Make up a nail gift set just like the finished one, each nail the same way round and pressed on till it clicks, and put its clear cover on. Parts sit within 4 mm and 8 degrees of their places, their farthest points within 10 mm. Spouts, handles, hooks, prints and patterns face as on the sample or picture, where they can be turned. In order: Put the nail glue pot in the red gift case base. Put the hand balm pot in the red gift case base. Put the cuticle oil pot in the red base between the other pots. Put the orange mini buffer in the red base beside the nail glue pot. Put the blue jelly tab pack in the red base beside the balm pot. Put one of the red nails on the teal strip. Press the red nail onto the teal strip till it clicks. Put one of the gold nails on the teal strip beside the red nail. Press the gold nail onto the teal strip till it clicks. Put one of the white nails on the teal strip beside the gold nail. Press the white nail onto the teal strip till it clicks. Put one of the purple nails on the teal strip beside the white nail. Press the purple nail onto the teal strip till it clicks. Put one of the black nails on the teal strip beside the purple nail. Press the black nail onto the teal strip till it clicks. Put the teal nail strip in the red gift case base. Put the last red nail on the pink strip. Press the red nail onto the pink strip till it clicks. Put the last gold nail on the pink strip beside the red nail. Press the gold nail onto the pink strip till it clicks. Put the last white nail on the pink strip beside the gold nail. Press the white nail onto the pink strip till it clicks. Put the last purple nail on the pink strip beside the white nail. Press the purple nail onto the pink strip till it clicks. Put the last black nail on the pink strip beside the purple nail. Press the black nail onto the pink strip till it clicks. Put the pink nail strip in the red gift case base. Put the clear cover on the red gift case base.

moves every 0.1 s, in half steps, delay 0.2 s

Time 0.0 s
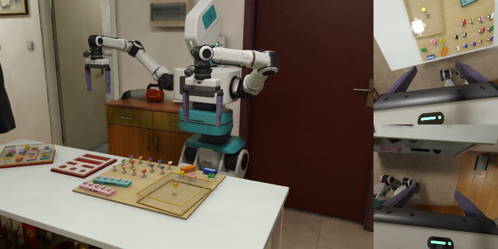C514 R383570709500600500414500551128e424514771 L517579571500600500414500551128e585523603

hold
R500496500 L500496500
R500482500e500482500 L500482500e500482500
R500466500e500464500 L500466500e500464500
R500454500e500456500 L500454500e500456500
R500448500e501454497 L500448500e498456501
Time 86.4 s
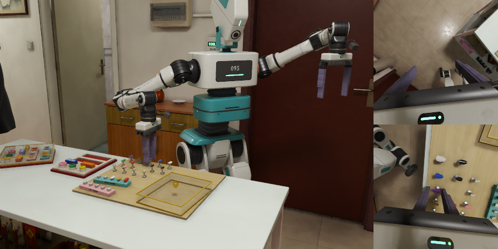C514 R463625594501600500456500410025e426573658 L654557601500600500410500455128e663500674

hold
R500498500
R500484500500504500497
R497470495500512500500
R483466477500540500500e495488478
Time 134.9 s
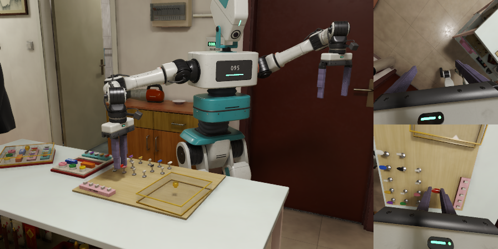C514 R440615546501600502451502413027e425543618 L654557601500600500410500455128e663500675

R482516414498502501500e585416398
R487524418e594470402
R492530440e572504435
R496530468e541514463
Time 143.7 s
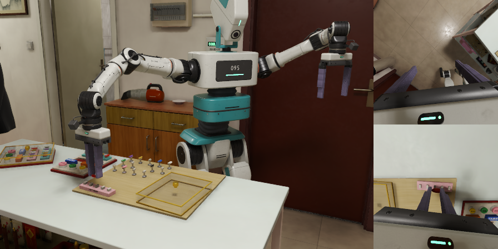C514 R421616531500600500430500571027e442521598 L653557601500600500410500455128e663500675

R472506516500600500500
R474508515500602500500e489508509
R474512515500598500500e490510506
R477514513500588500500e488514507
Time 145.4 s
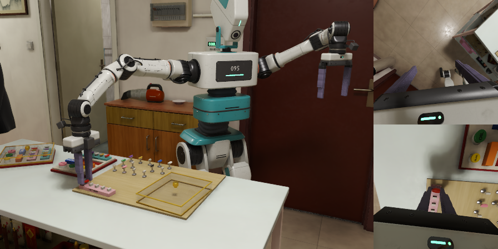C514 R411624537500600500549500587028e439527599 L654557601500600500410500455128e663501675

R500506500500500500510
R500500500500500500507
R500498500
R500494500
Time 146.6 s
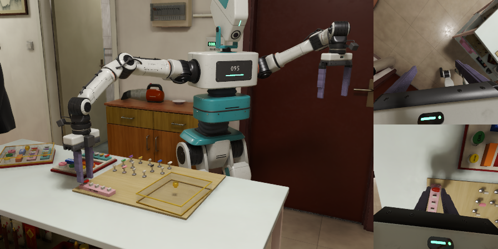C514 R411622537500600500548500588035e438526601 L654557601500600500410500455128e663501675

hold
R500500500
hold
hold
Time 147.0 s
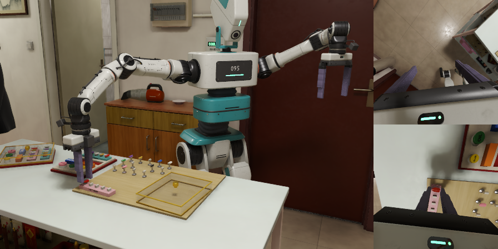C514 R411622537500600500548500588009e439526600 L654557601500600500410500455128e663501675

hold
hold
R498504501
R497506499
R499506498
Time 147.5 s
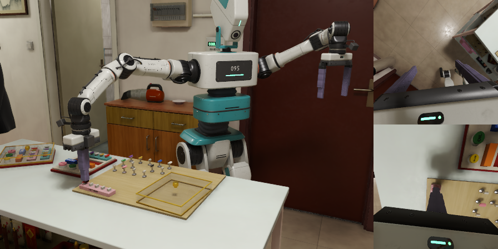C514 R411623537500600500548500588000e438526601 L654557601500600500410500455128e663501675

hold
hold
R500512500
R500522500
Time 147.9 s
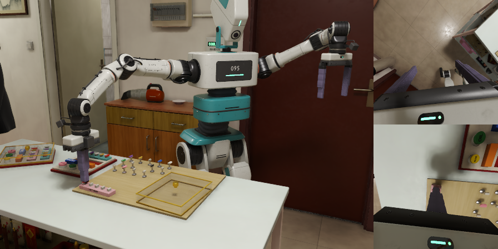C514 R411623537500600500548500587000e439527600 L654557601500600500410500455128e663501675

R500534500
R501544502
R501544502
hold
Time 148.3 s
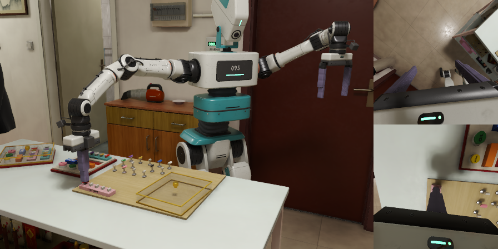C514 R411623537500600499548501588000e440528599 L654557602500600499410499455128e663500675

R500530500
R500518500
R500510500
R500504500
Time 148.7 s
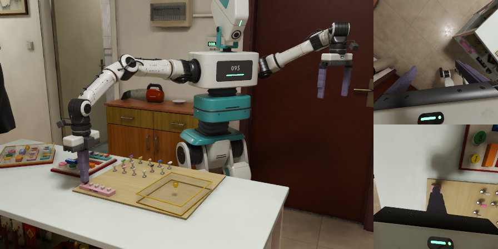C514 R411623537500600500548500588000e439528599 L654557601500600500410500455128e663501675

hold
R500504500 L499500498
L499500498
hold
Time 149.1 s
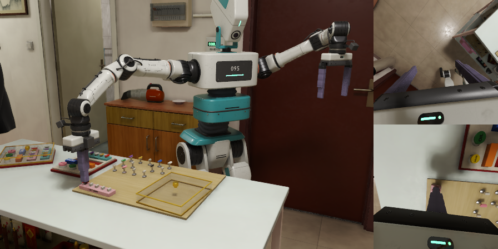C514 R411623537500600500548500588000e439527600 L654557601500600500410500455128e663501675

R499502503
R499488503
R502474503500502500538
R511470512e490468515
R516476525
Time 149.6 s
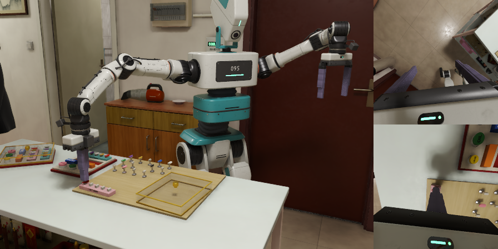C514 R411620537500600500549500587000e438525602 L653557601500600500410500455128e663501674

R523478529
R525480532
R531480544
R543484565
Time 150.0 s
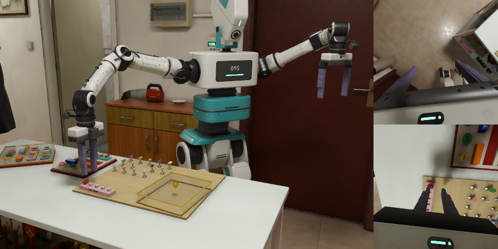C514 R416615544500600499549501587038e434516609 L653557601500600500410500455128e663500674

R553488583502502499500e513416541
R559492593
R564496599502502499500
R567500600502504499500
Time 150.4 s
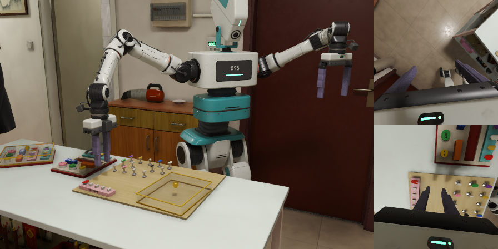C514 R427613560500600499550501587038e437498618 L653557601500600500410500455128e663500674

R567504600
R567508600
R566514598502502499500
R561522590
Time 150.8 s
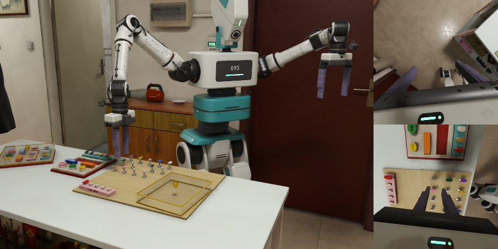C514 R443614584500600499552501586038e443485626 L653557601500600500410500455128e663500674

R553528576
R534530550
R516524525 L500500500
R508514510
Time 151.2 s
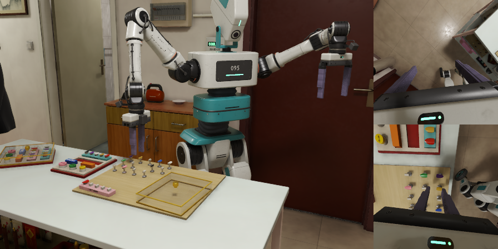C514 R452619597500600499552501585038e452480621 L654557601500600500410500455128e663500674

R501504502502500499500
hold
hold
R500508500500502500500
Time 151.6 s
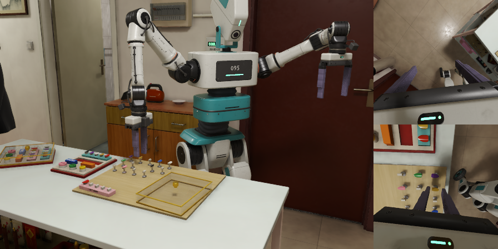C514 R453620598500600500552500585038e452481619 L653557601500600500410500455128e663500675

R499516498
R499518498
R500514500500500500483
R500508500
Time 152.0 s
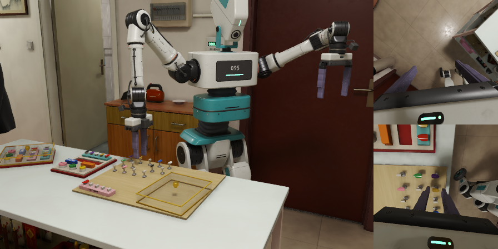C514 R453623598500600500553500585038e452483616 L653557601500600500410500455128e663500675

hold
hold
hold
hold
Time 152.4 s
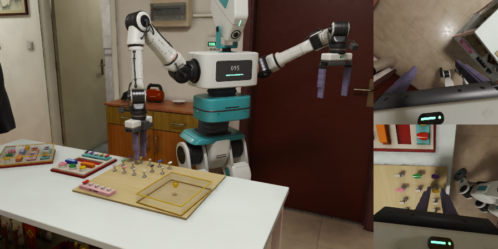C514 R453624598500600500553500585024e452483615 L653557601500600500410500455128e663500675

R500498500
R500482500
R498466497500494500500
R486458471500460500500
R471462448500424500500
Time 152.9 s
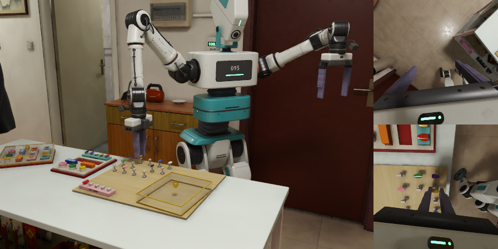C514 R452620598500600500552500586024e452481620 L654557601500600500410500455128e663500675

R462474432500406500500
R460484428500400500500
R459488427501396502500e453554506
R459492427499396503500e461556492
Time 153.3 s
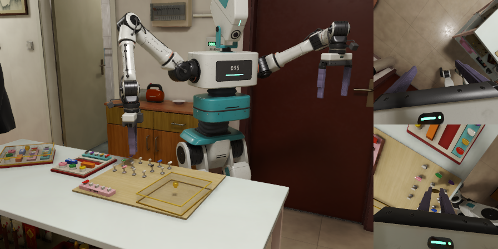C514 R445614584501600500488500599024e437488632 L653557601500600500410500455128e663500675

R461496426498396501500e464560488
R459500427498396501500e469564481
R459502427498396501500e475566475
R461502426498394501500
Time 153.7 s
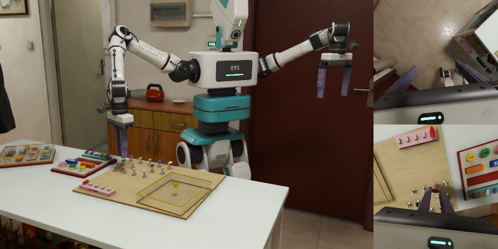C514 R436613568501600500421500562024e429502629 L653557601500600500410500455128e663500675

R461504426498394501500
R459506427498396501500
R459510427499396503500
R461514426497396504500
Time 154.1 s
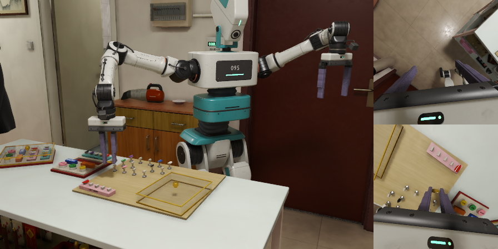C514 R428613552501600500401501487024e426519622 L654557601500600500410500455128e663500675

R459520427497398502500
R461526435497408502500
R475532455499434503500
R486528471499462503500
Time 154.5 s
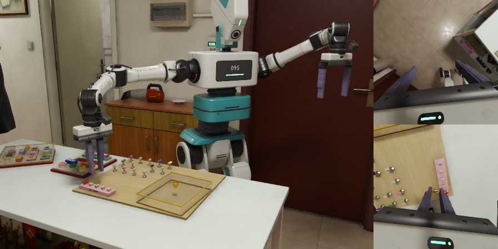C514 R419618537502600500437501423024e430544611 L653557601500600500410500455128e663500675

R492516486497482504500
hold
hold
hold
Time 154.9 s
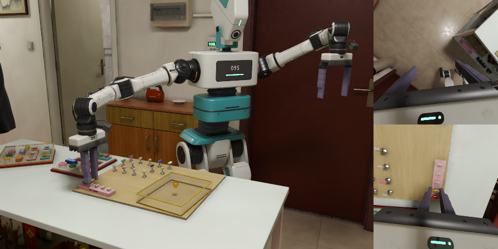C514 R417622533500600500452500412024e434550607 L653557601500600500410500455128e663500675

R499506498500502500509
R499512498
R500514500
R500512500
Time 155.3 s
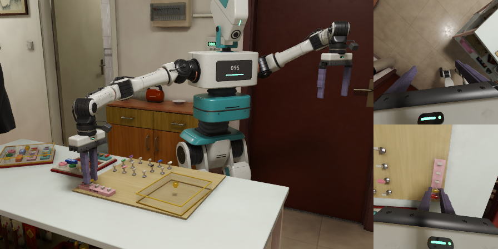C514 R417623533500600500451500413024e434551606 L654557601500600500410500455128e663500675

R500510500500500500509
R500508500
hold
R500508500500500500510
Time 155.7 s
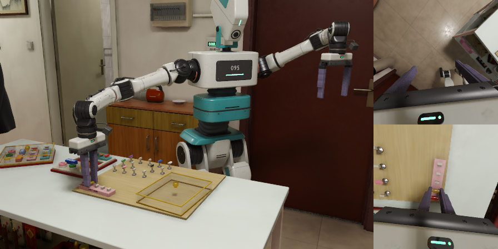C514 R417625533500600500451500413025e435551606 L654557601500600500410500455128e663500675

R500508500500500500507
R502500499
R500492500
R500486500
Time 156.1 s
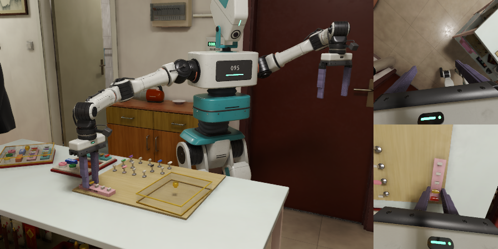C514 R417626533500600500451500413032e435552606 L653557601500600500410500455128e663500675

R500484500
R500484500
R499490498
hold
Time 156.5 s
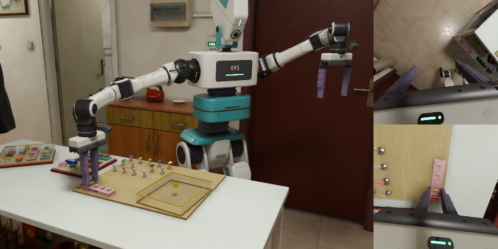C514 R417623533500600500451500413032e434550607 L653557601500600500410500455128e663500675

R500500500
hold
R500500500500500500468
hold
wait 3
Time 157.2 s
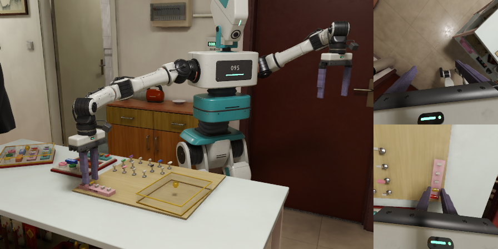C514 R417622533500600500451500413032e434550606 L653557601500600500410500455128e663500675

hold
hold
R501504502
R499508503
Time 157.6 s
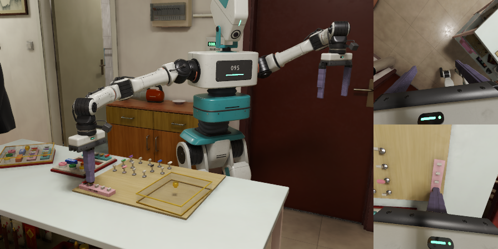C514 R417622533500600500451500413000e434550606 L653557601500600500410500455128e663500675

R498506501
R500504500
hold
hold
R500512500
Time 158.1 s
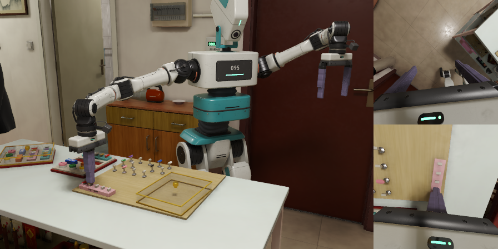C514 R417623533500600499451500413000e434551607 L654557601500600500410500455128e663500675

R500522500
R500534500
R500544500
R500546500
R500542500
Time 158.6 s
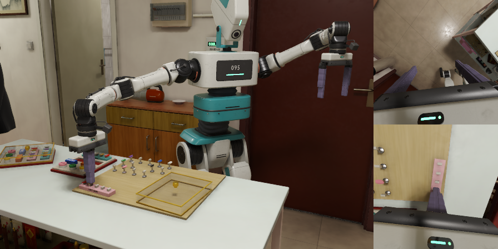C514 R417623533500600498451498413000e434551607 L654557602500600499410500455128e663500675

R500530500
R500518500
R500510500
R500504500
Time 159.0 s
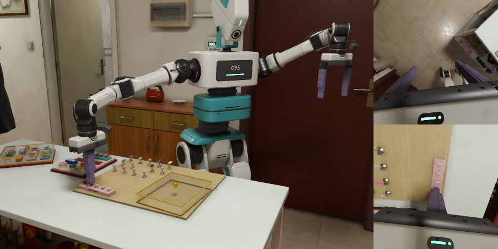C514 R417623533500600499451499413000e434551607 L654557601500600500410500455128e663500675

hold
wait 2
R500504500
R500500500
R500486500
